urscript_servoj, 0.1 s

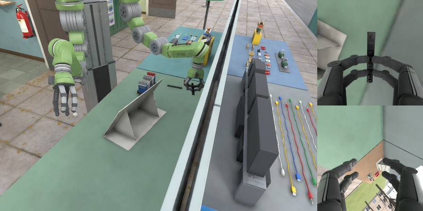R joints 33 -1 60 81 144 112 112, 564 -503 390, 63 -39 -67, 76 13 64, 59, tips 19 -38 147, 18 38 147, -18 37 146, -18 -38 146. L joints 0 43 25 42 55 -142 -84, 667 200 239, 0 0 -100, 76 65 0, 4, tips 18 11 129, 18 -10 129, -18 -13 131, -18 13 131. Torso joints 808. Base. Camera 1214 -673 880, -54 58 -61, 70 71 5
servoj([0.5709, -0.0241, 1.0491, 1.4184, 2.5132, 1.9574, 1.9601]) # right
rq_move(135) # right
set_thumb([0.019, -0.038, 0.147]) # right
set_index([0.018, 0.038, 0.147]) # right
set_middle([-0.018, 0.037, 0.146]) # right
set_ring([-0.018, -0.038, 0.146]) # right
servoj([0.0052, 0.7474, 0.4445, 0.7296, 0.9681, -2.4769, -1.4675]) # left
rq_move(246) # left
set_thumb([0.018, 0.011, 0.129]) # left
set_index([0.018, -0.010, 0.129]) # left
set_middle([-0.018, -0.013, 0.131]) # left
set_ring([-0.018, 0.013, 0.131]) # left
set_torso([0.808])
set_base([0.000, 0.000, 0.0000])

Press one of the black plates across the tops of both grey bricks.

servoj([0.5734, -0.0299, 1.0541, 1.4248, 2.5129, 1.9624, 1.9564]) # right
rq_move(134) # right
set_middle([-0.018, 0.038, 0.146]) # right
set_ring([-0.018, -0.037, 0.147]) # right
servoj([0.0059, 0.7351, 0.4598, 0.7350, 0.9778, -2.4893, -1.4589]) # left
rq_move(255) # left
set_thumb([0.018, 0.004, 0.125]) # left
set_index([0.018, 0.002, 0.122]) # left
set_middle([-0.018, 0.003, 0.121]) # left
set_ring([-0.018, -0.003, 0.121]) # left
set_base([-0.004, 0.000, 0.0037])
